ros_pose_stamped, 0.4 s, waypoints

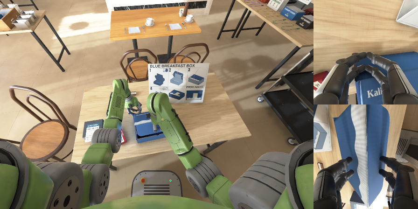R 413 3 173, 16 3 -99, -97 -21 -16, 64, tips 18 -39 147, 18 41 146, -18 41 146, -18 -39 147. L 537 139 62, -10 -24 -96, 20 -95 22, 0, tips 19 8 146, 18 -5 146, -18 -7 146, -18 6 146. Base. Head 0 57. Camera 102 0 828, 54 0 -84, 0 -100 0
right_pose: {position: {x: 0.4128, y: 0.0033, z: 0.1733}, orientation: {x: -0.775, y: 0.627, z: -0.050, w: 0.062}}
right_gripper: {position: 0.0642}
right_thumb: {thumb_x: 0.0182, thumb_y: -0.0392, thumb_z: 0.1466}
right_index: {index_x: 0.0184, index_y: 0.0410, index_z: 0.1463}
right_middle: {middle_x: -0.0184, middle_y: 0.0413, middle_z: 0.1464}
right_ring: {ring_x: -0.0184, ring_y: -0.0390, ring_z: 0.1467}
left_pose: {position: {x: 0.5369, y: 0.1387, z: 0.0619}, orientation: {x: 0.987, y: 0.093, z: -0.061, w: 0.118}}
left_gripper: {position: 0.0000}
left_thumb: {thumb_x: 0.0187, thumb_y: 0.0082, thumb_z: 0.1461}
left_index: {index_x: 0.0184, index_y: -0.0046, index_z: 0.1461}
left_middle: {middle_x: -0.0184, middle_y: -0.0074, middle_z: 0.1457}
left_ring: {ring_x: -0.0184, ring_y: 0.0056, ring_z: 0.1456}
base: {forward: 0.0000, left: 0.0000, turn_left: 0.000}
head: {pan: 0.001, tilt: 0.994}

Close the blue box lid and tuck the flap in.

right_pose: {position: {x: 0.4110, y: 0.0026, z: 0.1359}, orientation: {x: -0.768, y: 0.621, z: -0.099, w: 0.123}}
right_gripper: {position: 0.0603}
right_thumb: {thumb_x: 0.0182, thumb_y: -0.0398, thumb_z: 0.1467}
right_index: {index_x: 0.0184, index_y: 0.0376, index_z: 0.1464}
right_middle: {middle_x: -0.0184, middle_y: 0.0369, middle_z: 0.1468}
right_ring: {ring_x: -0.0184, ring_y: -0.0388, ring_z: 0.1467}
left_pose: {position: {x: 0.5370, y: 0.1387, z: 0.0613}, orientation: {x: 0.987, y: 0.093, z: -0.061, w: 0.118}}
left_thumb: {thumb_x: 0.0187, thumb_y: 0.0058, thumb_z: 0.1443}
left_index: {index_x: 0.0184, index_y: -0.0015, index_z: 0.1443}
left_middle: {middle_x: -0.0184, middle_y: -0.0035, middle_z: 0.1441}
left_ring: {ring_x: -0.0184, ring_y: 0.0020, ring_z: 0.1444}
base: {forward: 0.0001, left: 0.0000, turn_left: 0.000}
head: {pan: -0.001, tilt: 0.992}
